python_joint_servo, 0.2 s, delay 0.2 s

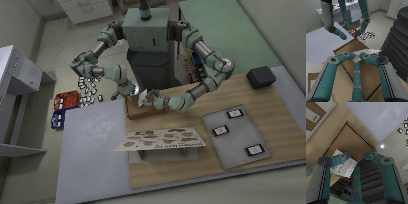R joints 98 18 -78 98 -132 134 -1, 469 -49 1028, 1 -5 -100, -84 -54 2, 40, tips 0 -28 147, 24 14 146, -24 14 147. L joints 94 44 -99 94 -45 66 -162, 477 57 1015, -22 -85 -47, -93 4 37, 15, tips 0 16 146, 13 -8 147, -14 -8 147. Torso joints 320. Base. Camera 824 261 1785, -40 -19 -90, -17 98 -13
right.servo_j([1.703, 0.314, -1.357, 1.710, -2.298, 2.340, -0.018])
right.gripper.move(0.040)
right.move_thumb(0.000, -0.028, 0.147)
right.move_index(0.024, 0.014, 0.146)
right.move_middle(-0.024, 0.014, 0.147)
left.servo_j([1.644, 0.769, -1.735, 1.645, -0.782, 1.143, -2.821])
left.gripper.move(0.015)
left.move_thumb(0.000, 0.016, 0.146)
left.move_index(0.013, -0.008, 0.147)
left.move_middle(-0.014, -0.008, 0.147)
torso.move(0.320)
base.move(0.000, 0.000, 0.000)

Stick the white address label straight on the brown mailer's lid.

right.servo_j([1.629, 0.281, -1.281, 1.736, -2.364, 2.383, 0.375])
left.servo_j([1.604, 0.777, -1.736, 1.611, -0.793, 1.166, -2.878])
left.move_index(0.014, -0.009, 0.147)
left.move_middle(-0.013, -0.007, 0.147)
